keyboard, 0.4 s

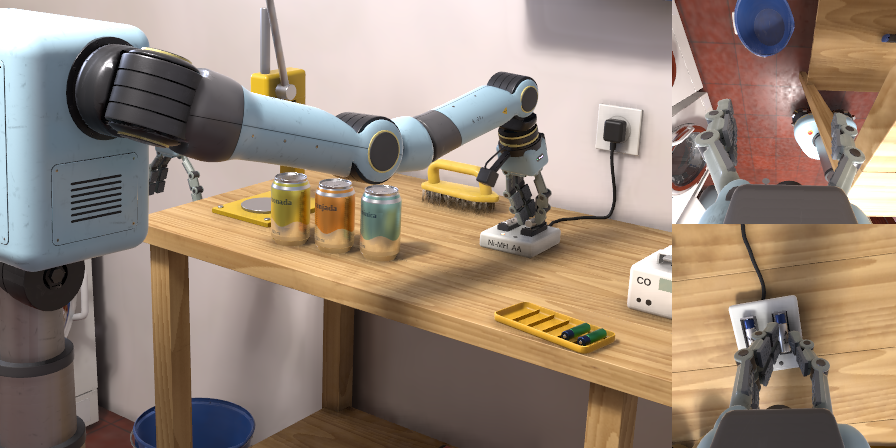R 342 538 1800, 26 93 25, 72 -2 -69, 12. L -310 624 2160, 0 100 0, 78 0 -63, 104. Camera 595, 1 30 96, 100 -2 0

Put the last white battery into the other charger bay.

R> f8 x4
